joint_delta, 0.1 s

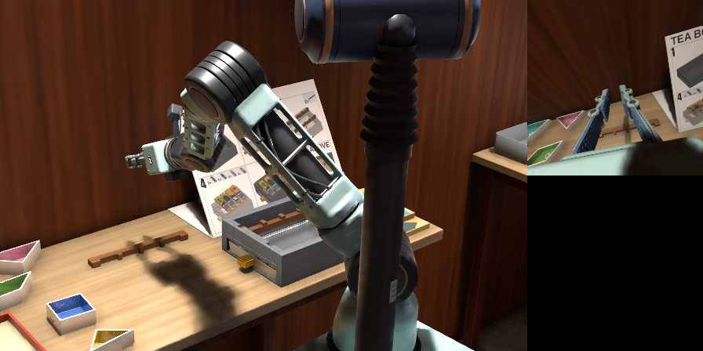R joints -47 38 -57 118 -18 -30 -135, 704 -23 229, 91 -12 -40, -12 -99 1, 23. Torso joints 406. Base. Camera -718 921 943, 68 -62 -40, -67 -74 1

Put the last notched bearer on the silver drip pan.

R502508502501505494502501
